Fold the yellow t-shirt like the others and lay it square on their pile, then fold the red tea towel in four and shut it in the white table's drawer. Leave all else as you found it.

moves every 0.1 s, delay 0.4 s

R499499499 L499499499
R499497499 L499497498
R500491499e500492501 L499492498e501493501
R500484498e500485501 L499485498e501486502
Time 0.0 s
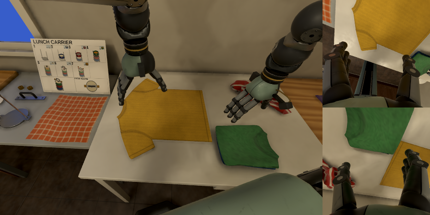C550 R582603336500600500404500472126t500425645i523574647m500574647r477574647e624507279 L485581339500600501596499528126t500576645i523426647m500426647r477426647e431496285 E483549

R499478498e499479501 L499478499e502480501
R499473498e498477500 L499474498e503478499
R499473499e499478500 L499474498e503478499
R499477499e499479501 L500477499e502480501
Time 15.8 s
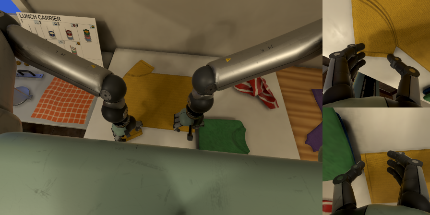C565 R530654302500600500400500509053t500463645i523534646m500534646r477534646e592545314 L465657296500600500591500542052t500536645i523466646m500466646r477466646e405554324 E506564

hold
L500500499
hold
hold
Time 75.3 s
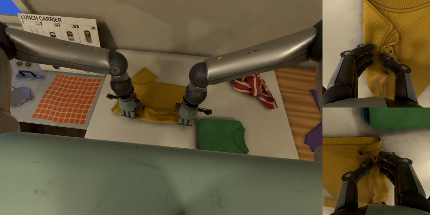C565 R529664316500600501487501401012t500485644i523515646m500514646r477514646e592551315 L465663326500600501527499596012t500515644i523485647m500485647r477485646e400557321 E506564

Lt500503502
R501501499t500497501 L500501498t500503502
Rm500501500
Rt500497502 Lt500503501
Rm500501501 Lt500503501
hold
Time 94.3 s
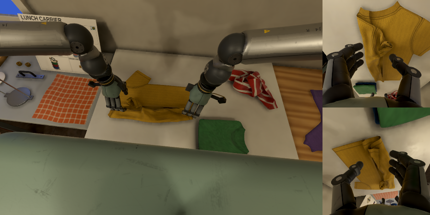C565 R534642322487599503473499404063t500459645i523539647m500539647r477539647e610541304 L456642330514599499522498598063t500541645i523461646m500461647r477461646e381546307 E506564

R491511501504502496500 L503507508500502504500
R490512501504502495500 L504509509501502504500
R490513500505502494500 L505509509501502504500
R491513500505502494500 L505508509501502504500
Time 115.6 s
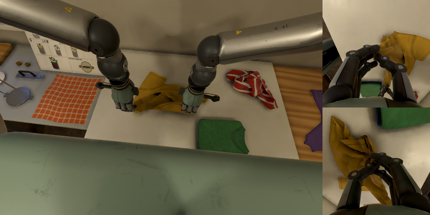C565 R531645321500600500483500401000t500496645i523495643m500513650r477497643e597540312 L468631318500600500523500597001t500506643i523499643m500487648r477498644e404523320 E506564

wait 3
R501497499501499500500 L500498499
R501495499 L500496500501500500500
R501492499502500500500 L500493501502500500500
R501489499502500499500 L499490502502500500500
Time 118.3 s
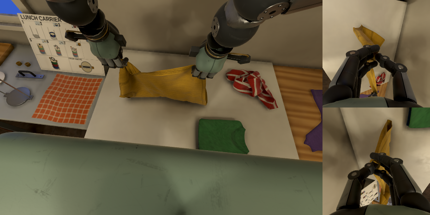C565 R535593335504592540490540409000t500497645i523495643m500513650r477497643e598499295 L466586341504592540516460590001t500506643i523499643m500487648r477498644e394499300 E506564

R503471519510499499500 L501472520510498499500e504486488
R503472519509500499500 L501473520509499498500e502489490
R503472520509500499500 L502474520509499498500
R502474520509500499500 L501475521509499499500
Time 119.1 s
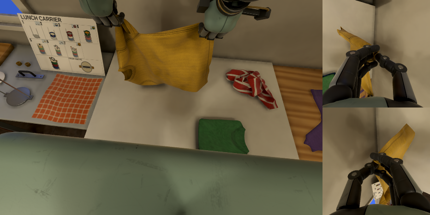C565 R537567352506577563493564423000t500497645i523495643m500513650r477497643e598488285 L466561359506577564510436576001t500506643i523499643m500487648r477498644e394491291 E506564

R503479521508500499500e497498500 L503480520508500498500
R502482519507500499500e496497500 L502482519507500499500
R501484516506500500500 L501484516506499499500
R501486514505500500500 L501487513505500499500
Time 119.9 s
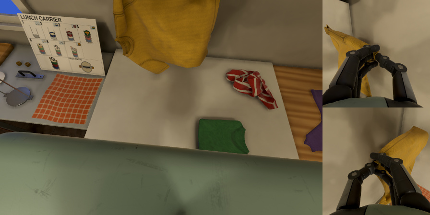C565 R538549371508561579495579439000t500497645i523495643m500513650r477497643e597486283 L467543378508561579506421561001t500506643i523499643m500487648r477499644e395491292 E506564

R500498501 L500497500
hold
hold
L501499499
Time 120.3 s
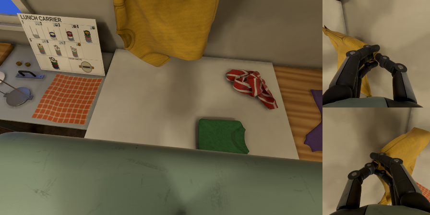C565 R538545376508558581495582442000t500497645i523495643m500513650r477497643e596487284 L467540383508557581506418557001t500506643i523499643m500487648r477499644e395491293 E506564

hold
hold
hold
hold
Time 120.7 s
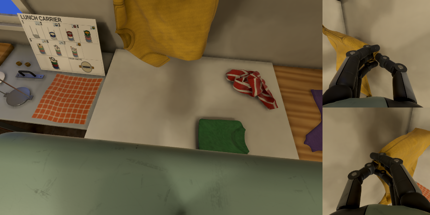C565 R538545376508557582495582443000t500497645i523495643m500513650r477497643e597487284 L467540383508557582506418557001t500506643i523499643m500487648r477499644e395491293 E506564

hold
hold
hold
hold
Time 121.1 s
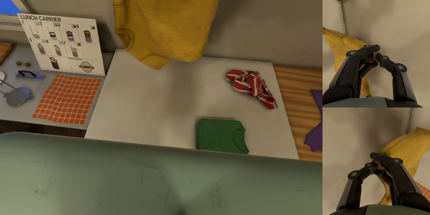C565 R538545376508557582495582443000t500497645i523495643m500513650r477497643e597487284 L467540383508557582505418557001t500506643i523499643m500487648r477499644e395491293 E506564

hold
hold
hold
hold
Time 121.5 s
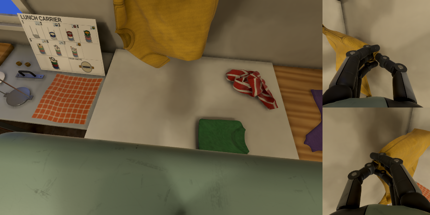C565 R538545376508557582495582443000t500497645i523495643m500513650r477497643e597487284 L467540383508557582505418557001t500506643i523499643m500487648r477499644e395491293 E506564

hold
hold
hold
hold
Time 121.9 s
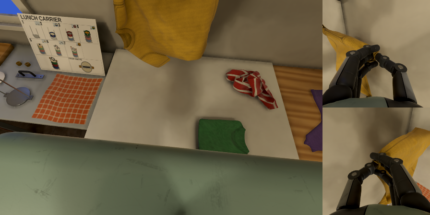C565 R538545376508557582495582443000t500497645i523495643m500513650r477497643e597487284 L467540383508557582505418557001t500506643i523499643m500487648r477499644e395491293 E506564

hold
hold
hold
hold
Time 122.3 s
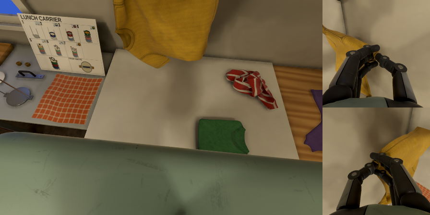C565 R538545376508557582495582443000t500497645i523495643m500513650r477497643e597487284 L467540383508557582505418557001t500506643i523499643m500487648r477499644e395491293 E506564

hold
hold
hold
hold
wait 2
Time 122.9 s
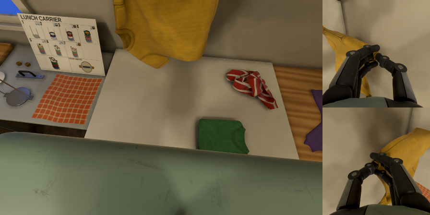C565 R538545376508557582495582443000t500497645i523495643m500513650r477497643e597487284 L467540383508557582505418557001t500506643i523499643m500487648r477499644e395491293 E506564

R499499500 L499499499
R497499502 L497499500500499500500
R495499505500499500500 L494499502500498500500
R492499508500498500500 L492500503
R490500511500498500500 L490500504500498500500
R487499514500497500500 L488500505500497500500
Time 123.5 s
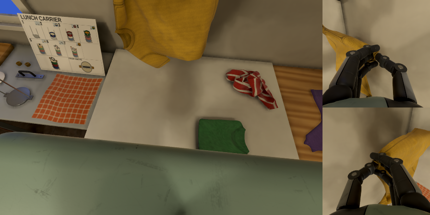C565 R538545376508557582495582443000t500497645i523495643m500513650r477497643e596487284 L467540383508557582506418557001t500506643i523499643m500487648r477499644e395491293 E506564

R485499517500496500500 L485500507501496501500
R483499519500496500500 L483500508501496501500
R481500520501496500500 L482500509500496500500
R481500522501496500500e483505513 L481500509500496500500
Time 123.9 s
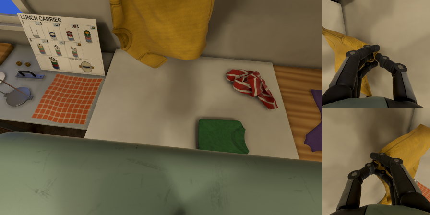C565 R535545380506557582496582443000t500497645i523495643m500513650r477497643e594487287 L464540385506557582504418557001t500506643i523499643m500487648r477499644e394492293 E506564

R481499522500496500500e483505512 L481499509500496500500
R481499521500496500500e483507513 L481499509500495500500
R481499521501496501500e484508513 L482500509500495500500
R483500520501496501500 L484500508501496500500
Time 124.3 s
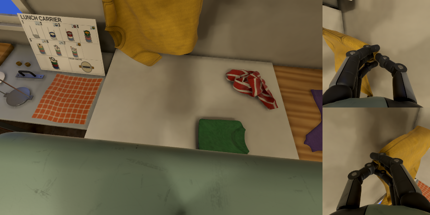C565 R527545389502558582500582442000t500497645i523495643m500513650r477497643e588490292 L456540389501557582501418557001t500506643i523499643m500487648r477499644e392494293 E506564

R485499517501496500500 L486499507501497500500
R487499514500496500500 L488499506500497500500
R490499511 L490499504500497500500
R493499509501498501500 L493499503500498501500
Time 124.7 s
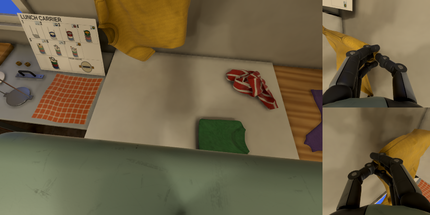C565 R518546399497558582503582442000t500497645i523495643m500513650r477497643e581492297 L448541394495558582497418557001t500506643i523499643m500487648r477499644e391496293 E506564

R495500506 L495499501
R498499503 L498499500500499500500
R499498500 L499498499
hold
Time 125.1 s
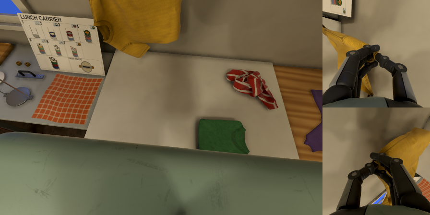C565 R512546407493558581506581442000t500497645i523495643m500513650r477497643e575494301 L442541397492557582494418557001t500506643i523499643m500487648r477499644e390497293 E506564

R501499498500499500500
L502499499
R502499499500500500500 L502499499
hold
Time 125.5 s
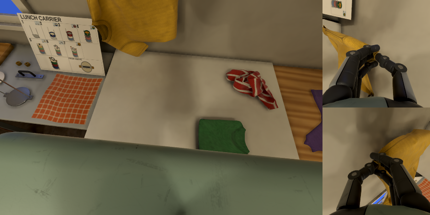C565 R510546409491557581506582443000t500497645i523495643m500513650r477497643e574495302 L440541398490558581494418557001t500506643i523499643m500487648r477499644e389498293 E506564

hold
hold
hold
hold
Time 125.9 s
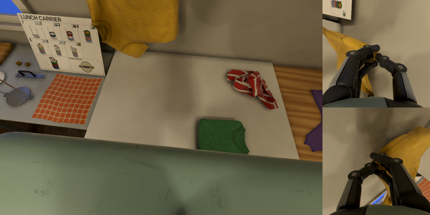C565 R510546409491558581507582443000t500497645i523495643m500513650r477497643e574495302 L440541398490557581493418557001t500506643i523499643m500487648r477499644e389498293 E506564

R502498498 L502498498
hold
R502499498
hold
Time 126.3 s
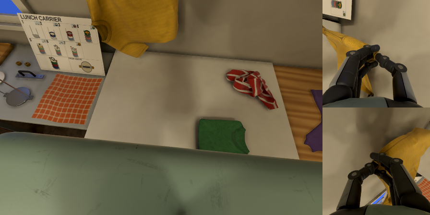C565 R510546409491558581507582443000t500497645i523495643m500513650r477497643e574495302 L440541398490557581493418557001t500506643i523499643m500487648r477499644e389498293 E506564

hold
hold
R501499498 L501499497
R502500496 L502501496
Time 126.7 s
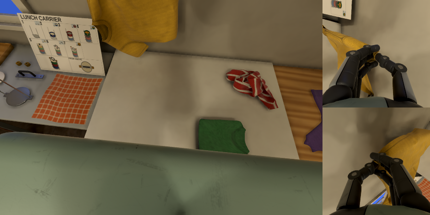C565 R510546409491558581507582443000t500497645i523495643m500513650r477497643e574495302 L440541398490557581493418557001t500506643i523499643m500487648r477499644e389497293 E506564

R502502494 L502502494499500500500
R502506492499500500500 L502505491498500500500
R503510489498500500500 L503508488498500500500
R503513485498500500500 L504512485497500500500e500500499
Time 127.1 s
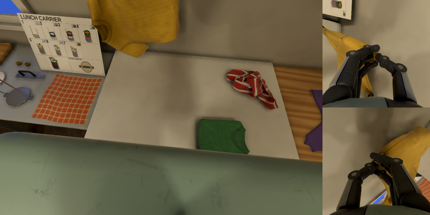C565 R510546409491558581507582443000t500497645i523495643m500513650r477497643e574495302 L440541398490558581494418557001t500506643i523499643m500487648r477499644e389497293 E506564

R504515482497500500500 L504515482495500499500e499500499
R505518479495501500500 L505517479493501499500e498501500
R505522476494501500500 L506519477492502499500
R505524473493501499500 L505521475491502500500
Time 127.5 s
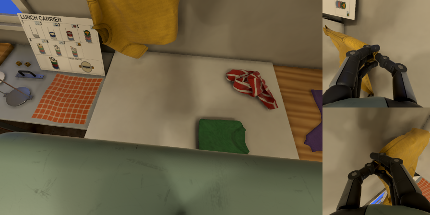C565 R511549406491559580507581441000t500497645i523495643m500513650r477497643e576496302 L440544395491559580494419559001t500506643i523499643m500487648r477499644e389498293 E506564

R506524473491501499500 L506521475490502500500
R506525472491502499500e503502500 L506521475490502500500
R506525472491502500500e503502500 L506521475490502500500
R507524471491502499500 L507522474489502500500
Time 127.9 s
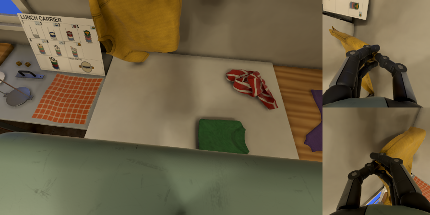C565 R512558398492564577506577436000t500497644i523495643m500513650r477497643e579496301 L442552387493567574493425566001t500506643i523499643m500487648r477499644e387498292 E506564

R507524472491501499500 L507521474489502500500
R507525471491501500500 L507521475490502499500
R507525471491502500500 L507521475490502499500m500515495e501502503
R506523471491502499500 L507521475490502500500e502501503
